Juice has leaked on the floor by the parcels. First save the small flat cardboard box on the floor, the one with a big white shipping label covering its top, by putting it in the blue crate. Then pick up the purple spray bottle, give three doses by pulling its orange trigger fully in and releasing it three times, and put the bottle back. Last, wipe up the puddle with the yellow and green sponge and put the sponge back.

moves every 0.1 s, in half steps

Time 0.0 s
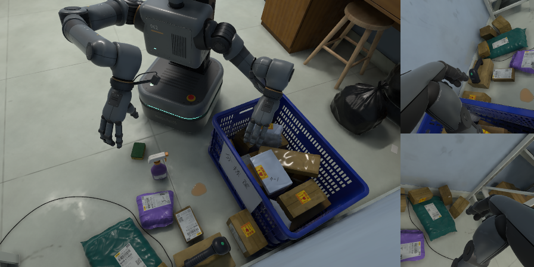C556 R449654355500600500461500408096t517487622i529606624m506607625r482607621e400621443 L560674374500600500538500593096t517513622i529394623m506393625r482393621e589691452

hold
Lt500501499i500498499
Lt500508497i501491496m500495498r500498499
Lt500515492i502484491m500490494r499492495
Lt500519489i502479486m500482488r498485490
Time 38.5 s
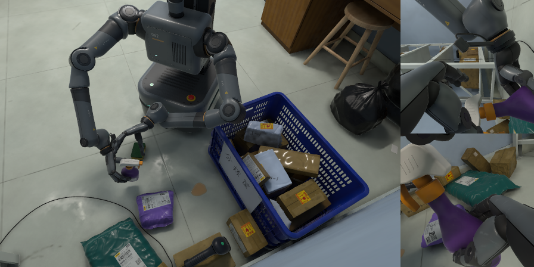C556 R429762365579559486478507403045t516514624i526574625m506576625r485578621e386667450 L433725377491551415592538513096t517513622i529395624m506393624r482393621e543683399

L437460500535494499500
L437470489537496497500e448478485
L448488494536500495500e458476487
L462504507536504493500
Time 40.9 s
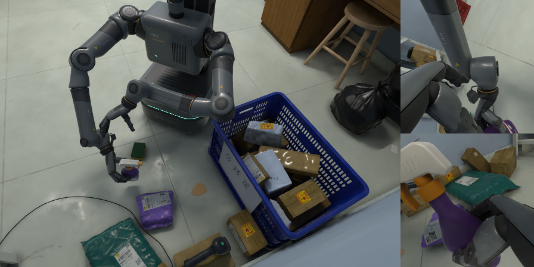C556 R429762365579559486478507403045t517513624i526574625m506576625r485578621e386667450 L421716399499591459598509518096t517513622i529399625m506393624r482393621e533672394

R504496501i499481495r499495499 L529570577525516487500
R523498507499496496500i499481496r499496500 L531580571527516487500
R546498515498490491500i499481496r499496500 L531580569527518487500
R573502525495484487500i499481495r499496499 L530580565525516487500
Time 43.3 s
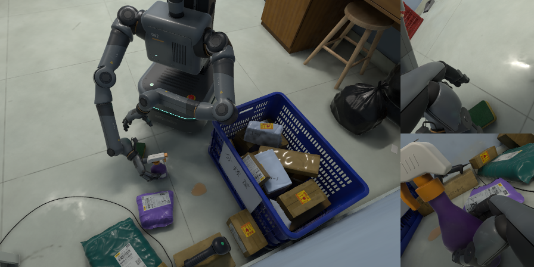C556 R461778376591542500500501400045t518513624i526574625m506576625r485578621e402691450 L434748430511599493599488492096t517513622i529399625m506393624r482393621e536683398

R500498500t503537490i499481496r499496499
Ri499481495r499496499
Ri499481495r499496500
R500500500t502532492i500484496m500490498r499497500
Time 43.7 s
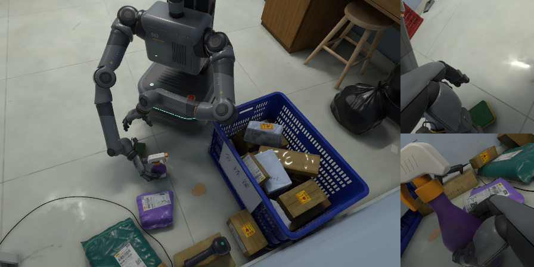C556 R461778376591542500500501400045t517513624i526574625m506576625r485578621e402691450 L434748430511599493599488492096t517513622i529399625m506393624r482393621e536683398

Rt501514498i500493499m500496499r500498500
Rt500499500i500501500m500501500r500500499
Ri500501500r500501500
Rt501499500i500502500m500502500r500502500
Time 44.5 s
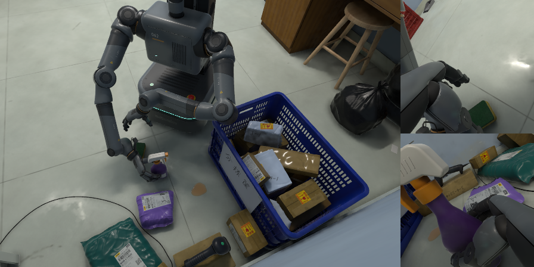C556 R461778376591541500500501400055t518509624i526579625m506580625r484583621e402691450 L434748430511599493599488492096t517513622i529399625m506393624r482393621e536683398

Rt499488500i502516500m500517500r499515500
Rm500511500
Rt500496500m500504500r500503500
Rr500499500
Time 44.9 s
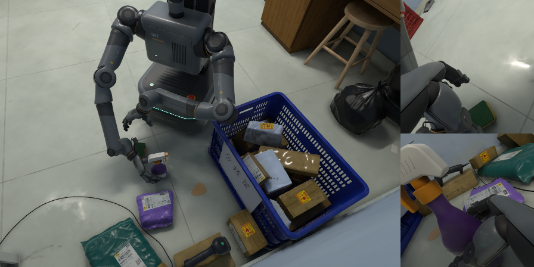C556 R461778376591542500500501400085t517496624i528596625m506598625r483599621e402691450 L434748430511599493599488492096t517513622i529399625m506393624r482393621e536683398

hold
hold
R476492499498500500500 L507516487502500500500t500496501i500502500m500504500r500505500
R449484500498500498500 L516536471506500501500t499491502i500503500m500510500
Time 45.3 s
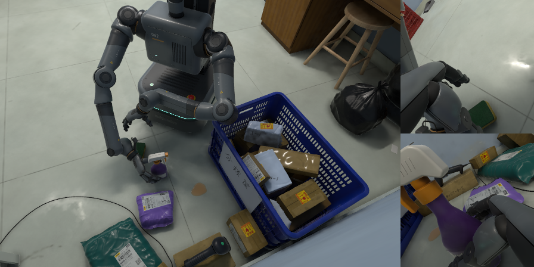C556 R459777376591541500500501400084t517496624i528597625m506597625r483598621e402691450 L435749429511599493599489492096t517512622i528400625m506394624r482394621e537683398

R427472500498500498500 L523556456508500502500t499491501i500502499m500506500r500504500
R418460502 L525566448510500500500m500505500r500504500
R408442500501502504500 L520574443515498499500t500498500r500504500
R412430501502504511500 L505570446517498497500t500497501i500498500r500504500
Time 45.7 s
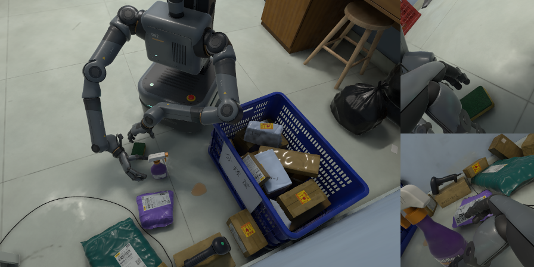C556 R442769376591542499499501400084t517496624i528597625m506597625r483598621e391682451 L439763419511599502599489492085t517503623i528403625m506402624r483400621e542684399

R420420502504506519500 L482552468513498495500t500500501i500501500
R428414504507506528500 L468528487510498492500t500501500
R432406503508508532500 L474510499507498495500
R436408504507508534500 L490500500502500498500
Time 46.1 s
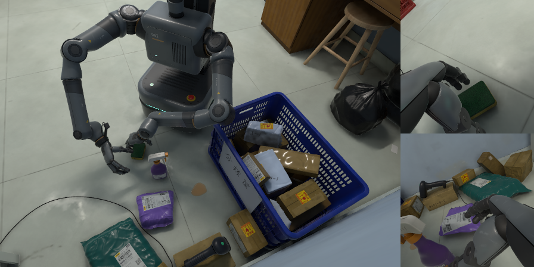C556 R426751377582558496493504400084t517496624i528597625m506597625r483598621e378656455 L435771415516598511598485491084t517504624i528404625m506402624r483402621e533685399

R449424502507506528500
R463446501504504521500
R482472500504502511500
R494490501
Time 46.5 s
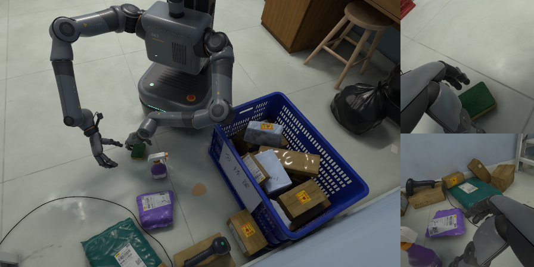C556 R417739377571570495488505401084t517496624i528597625m506597625r483598621e378639457 L434771415516598510598485491085t516504624i528404625m506402624r483402621e533685399

hold
hold
L491518502t500499500i500501500r500502500
L481538502502502500500t500495501i500503500m500502500e468514506
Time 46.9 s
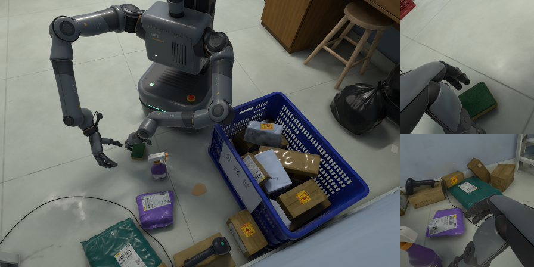C556 R417739377571570496488506401084t517496624i528597625m506597625r483598621e378638457 L434772415516598510598485491084t516504624i528404625m506402624r483403621e533686399

L475550503502504500500t500499500i500501500m500501500r500501500
L475552503502504500500i500499500m500501500
L483552505502504500500
L492544500
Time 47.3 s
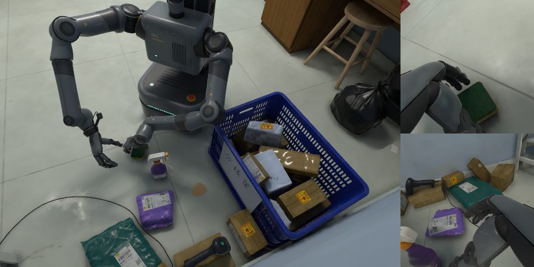C556 R417739377571570496488506401084t517496624i528597625m506597625r483598621e378638457 L429783416517598512598485488082t516502624i528404625m506404624r483404621e524690402

L498538500
L500532500
L500518500
hold
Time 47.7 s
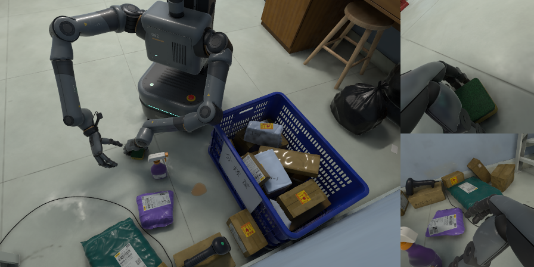C556 R417739377571570495488506401084t517496624i528597625m506597625r483598621e378638457 L428789417515598512598486487081t516503624i528404625m506406624r483405621e522694404

hold
Lm500497501
Lt500497500i500503500m500503501r500502500
Lt500492500i499508500m500509501r501508500
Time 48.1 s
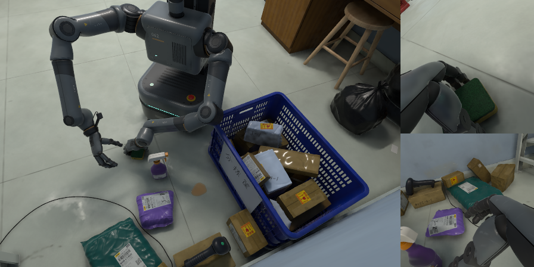C556 R417739377571570496488506401084t517496624i528597625m506597625r483598621e378639457 L428789417515598512598487487081t516503624i528404625m506406624r483405621e523694404

Lt500488500i499512500m500513501r501511500
Lt500489500i499512500r501511500
L506508499t500489500i499512500m500512500r501512500
Lt500489500i499512500m500512500r501512500
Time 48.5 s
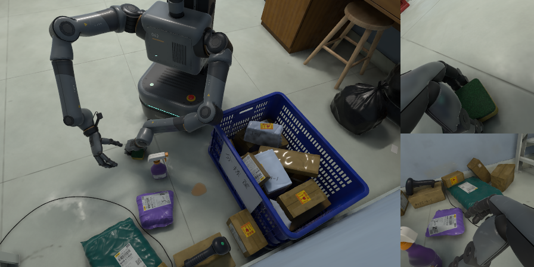C556 R417739377572570496488506401084t517496624i528597625m506597625r483598621e378639457 L428789416515598512598487487057t516491624i527418625m506418624r484419621e522694404

Lt501500500i499507500m500507500r500505500
Lt501492499i500503499m500501500r500503500
Lt501483498i500507498m500502499r500503499
Lt501476497i499510498m500504499
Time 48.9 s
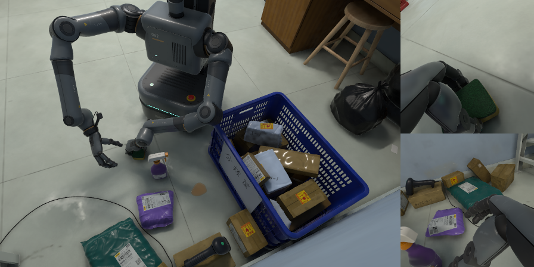C556 R417739377572570496488506401084t517496624i528597625m506597625r483598621e378639457 L428789416516598512598486487048t517488623i526423624m506423624r485424621e522694404

Lt501478497i499511498m500506499r500504500
Lt501481497i499511499m500507500r500505500
Lt501483497i499511499m500507500r501507500
Lm500507500r501507500
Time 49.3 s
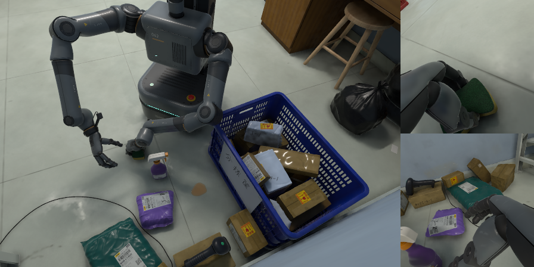C556 R417739377572570496488506401084t517496624i528597625m506597625r483598621e378639457 L428790416516598512598486487033t518477623i526429624m506427624r485427621e522694404

Lt501484496i499510498m500507499r501507500
Lt501485497r501507500
Lt500488498i499507499
Lt500492499i500505500
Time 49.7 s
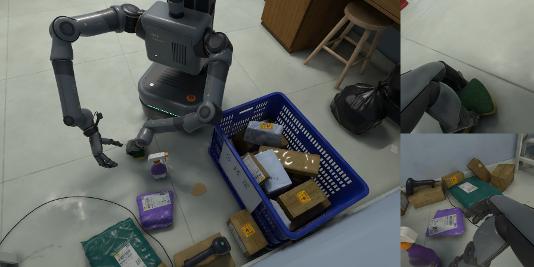C556 R417739377572570496488506401084t517496624i528597625m506597625r483598621e378639457 L428790416516598512598486487029t518476623i526431624m506430624r486431622e522694404

L504500501t500495500i500504500m500503500r500505499
L506482501t500496499i500504499
L513458498t500495499i500504499r500505499
L542452494500504500500t499494499
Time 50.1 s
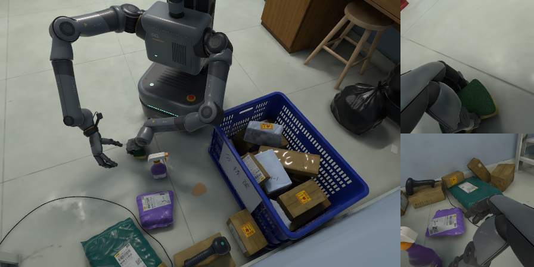C556 R417739377572570496488506401084t517496624i528597625m506597625r483598621e378639457 L430786416516598512598485488035t517482624i526430625m506431625r486433622e525692402

L579464491500510500500t500494500i500503500m500502500e570456475
L600478489502512500500
L607486487502512500500
L609492487500512498500t500492499i500503499
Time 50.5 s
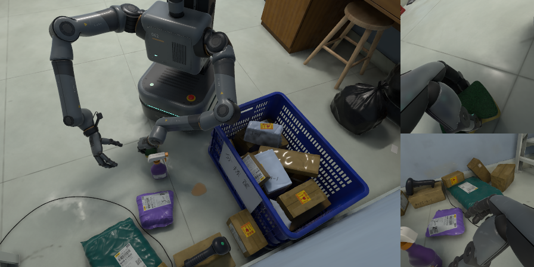C556 R417739377572570496488506401084t517496624i528597625m506597625r483598621e378638457 L449780414516598510597486480039t517485624i526429625m506430625r486434622e541683399

L609494485500512498500
L606494478500512498500
L604496470500512498500e555444501
L600498457500514500500e544448503
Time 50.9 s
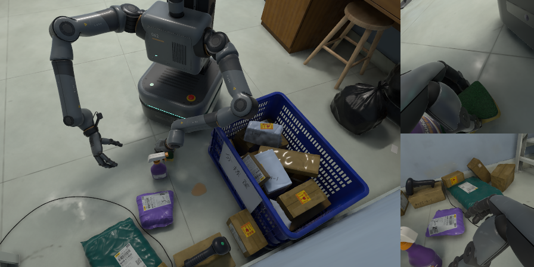C556 R417739377572570496488506401084t517496624i528597625m506597625r483598621e378639457 L472779409518598508595485471039t517486624i526429625m506430625r486434622e556673399

L594498447500514500500e541462508
L586502436500514498500
L580504428500514498500t500490499
L571506418500514498500i500504499
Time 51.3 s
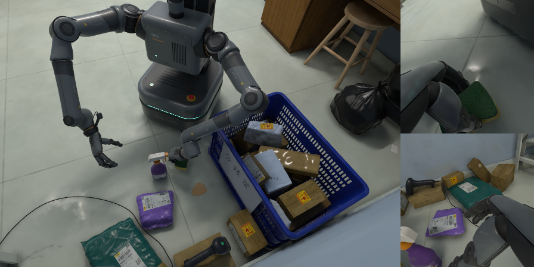C556 R417739377572570496488506401084t517496624i528597625m506597625r483598621e378639457 L490779396518598507591485462039t517486624i526429625m506430625r486434622e564668401

L562508413500514498500
L554510415500514498500
L551512418500512498500t500490499e482520496
L546516425500512500500t500489499i500504500e475522493
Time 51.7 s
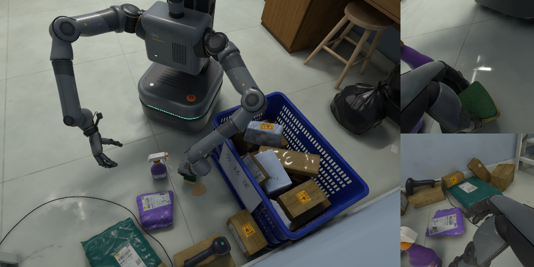C556 R417739377571570496488506401084t517496624i528597625m506597625r483598621e378638457 L502782378519598505587485453039t517485624i526429625m506430625r486434622e563671402

L540520433500510500500
L530532453498508498500
L515536476t500490499
L505528493t500491499
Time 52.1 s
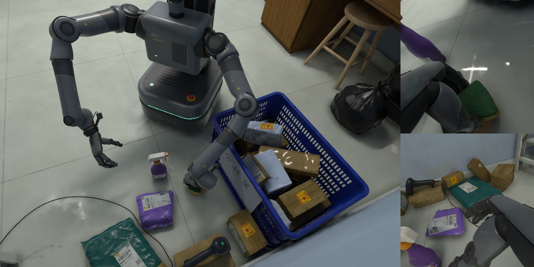C556 R417739377571570496488506401084t517496624i528597625m506597625r483598621e378639457 L509788367520598505584485448039t517485624i526429625m506430625r486434622e558678401

hold
Lt500492499
Li500503499
L500500500
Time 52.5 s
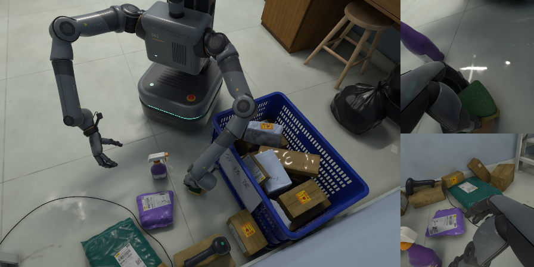C556 R417739377572570496488506401084t517496624i528597625m506597625r483598621e378639457 L509790367520598504584485448039t517486624i526429625m506430625r486434622e557679401

L500502500
L500506500i500504499
L500506500t500489499i500505499
L502504500
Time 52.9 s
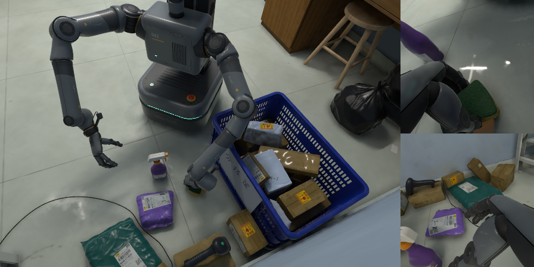C556 R417739377572570496488506401084t517496624i528597625m506597625r483598621e378639457 L509790367520598504584485448039t517486624i526429625m506431625r486434622e556680401

L516504493t500488499
L529504485
L541502480
L545502478t500490499
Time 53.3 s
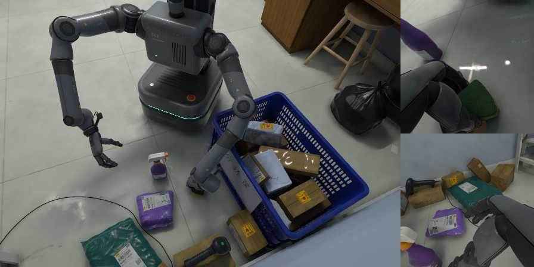C556 R417739377572570496488506401084t517496624i528597625m506597625r483598621e378639457 L513791364520598504584485448037t517484624i526429625m506431625r486434622e557681402

L544502474t500491499
L538502471t499492499i500504500
L517504467
L493504464t499493499
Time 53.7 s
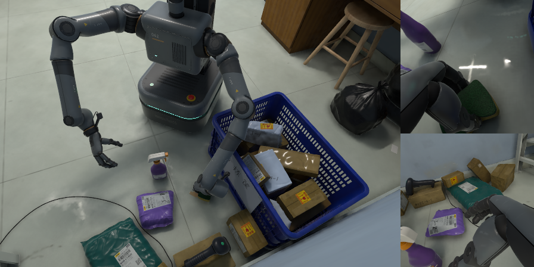C556 R417739377572570496488506401084t517496624i528597625m506597625r483598621e378639457 L520791358520598504584485448038t517484624i526429625m506431625r486434622e555683402

L473502474i500503499m500501500
L463502493
L456504507
L456504518t500489499i500504499m500501500
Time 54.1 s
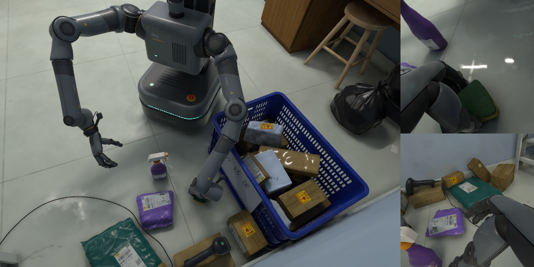C556 R417739377572570496488506401084t517496624i528597625m506597625r483598621e378639457 L514791356520598504584485448039t517486624i526429625m506433624r486434622e549685401

L454502525t500486498i499506499m500501500
L462502529t500485498
L487504526
L515504519t500488499
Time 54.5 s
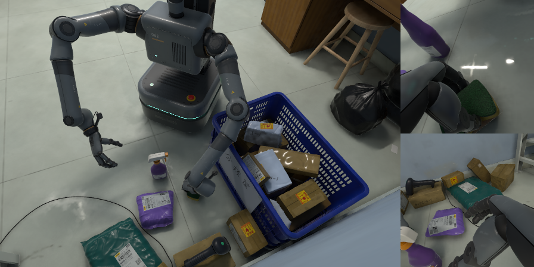C556 R417739377572570496488506401084t517496624i528597625m506597625r483598621e378639457 L507791361520598503584485448035t517484624i526431625m506433624r486435621e551684401

L534504505t500490499i500503499
L542504492t500492499
L544504482m500501500
L540504482t500493500i500503500
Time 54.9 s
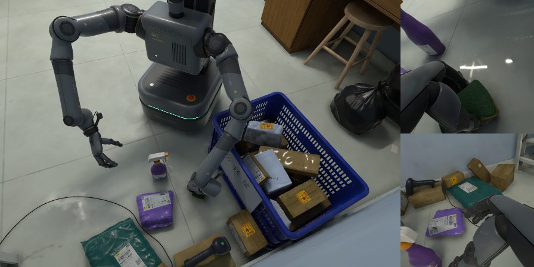C556 R417739377572570496488506401084t517496624i528597625m506597625r483598621e378639457 L514791359520598504584485448036t517484624i526430625m506432624r486435621e554684402

L525504489
L513504496t500491499
hold
Lt500491499m500501500
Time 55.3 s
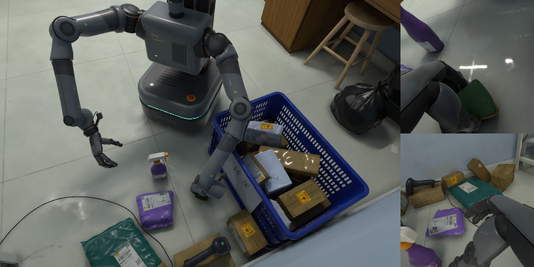C556 R417739377572570496488506401084t517496624i528597625m506597625r483598621e378639457 L517791358519598504584485448038t517484624i526429625m506431624r486435621e554685402

L502500502t500492499
L498480508t500493499i500503499
L491454516500498500500
L471450541500494500500e551450502
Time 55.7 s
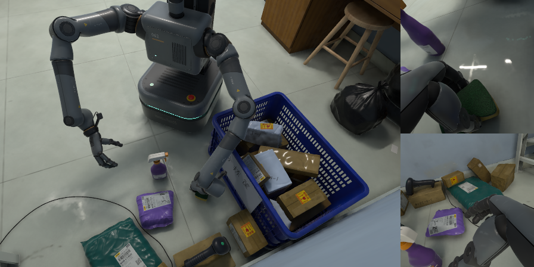C556 R417739377572570496488506401084t517496624i528597625m506597625r483598621e378639457 L516787360520598504584485449039t517486624i526429625m506431624r486435621e558681403

L453466570500490500500t500488499i500505499m500502500e549452508
L443482589502488500500t500485499i499507499m500503500e539464510
L441488592502488502500t500484498m500504499e529472508
L439490590502488502500
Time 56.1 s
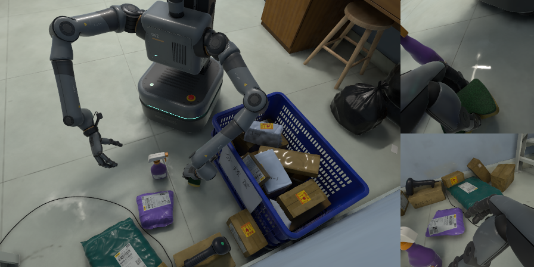C556 R417739377572570496488506401084t517496624i528597625m506597625r483598621e378639457 L506781377520598505588485456036t517483624i526431625m506431625r486434622e567672404

L435492589502488502500t500489498i500505499m500503499
L430494584500488500500t500491499i500504499m500502499
L425496579500488500500t500493499i500503499
L416496573502488502500m500501500
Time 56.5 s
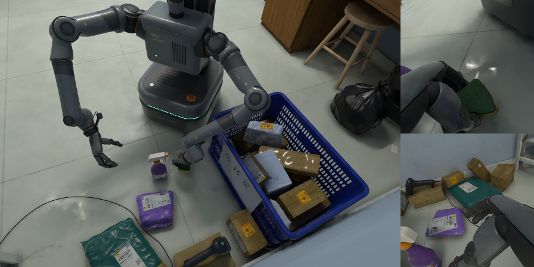C556 R417739377572570496488506401084t517496624i528597625m506597625r483598621e378639457 L491779395519598507592484464036t517483624i526430625m506431624r486435622e567671404

L412498564502486502500t500493499i500503500e462516484
L403500554500486500500i500503500
L399502545500488500500t500493500
L399506537500488500500
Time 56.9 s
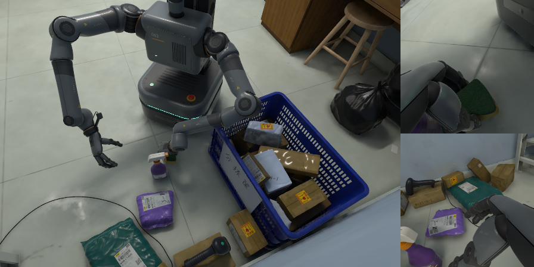C556 R417739377572570496488506401084t517496624i528597625m506597625r483598621e378638457 L471779407518598509595485472039t517485624i526429625m506430625r486434622e557676401

L396506530500488500500
L395506524500488502500i500503499
L396506520500490502500
L401508517500490502500t500491499
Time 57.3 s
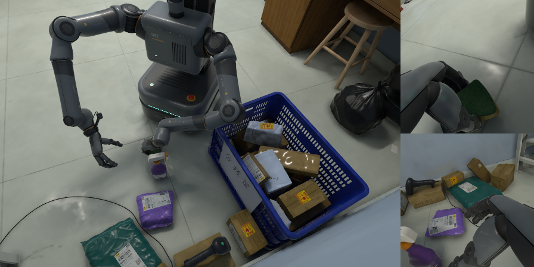C556 R417739377571570496488506401084t517496624i528597625m506597625r483598621e378638457 L451780412518598510597485480040t517486625i526429625m506430625r486434622e542686400

L407512516500490500500e423532509
L418518514500492502500e428528512
L430524513500494502500
L458534508498496502500i500504499
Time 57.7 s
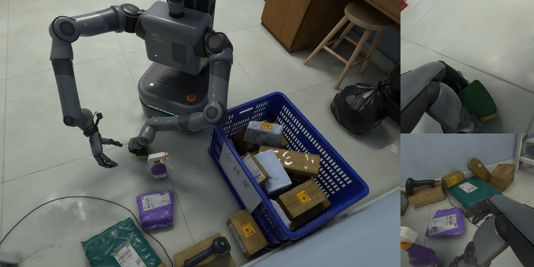C556 R417739377571570496488506401084t517496624i528597625m506597625r483598621e378638457 L431784416517598512598485486040t517486624i526429625m506430625r486434622e527693403

L483540503t500490499
L498530498
L502512498t500489499i500504500
Li500505500m500502500
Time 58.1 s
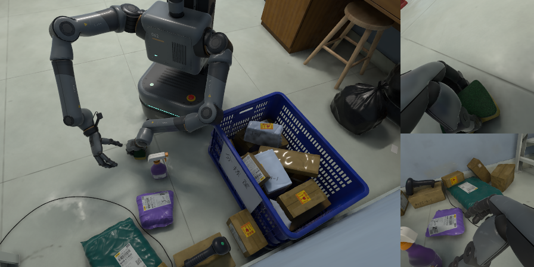C556 R417739377571570496488506401084t517496624i528597625m506597625r483598621e378638457 L428789417516598512598485487039t517486624i526429625m506431625r486435622e523696405

Lt500488499
L500500500t500489499
hold
hold
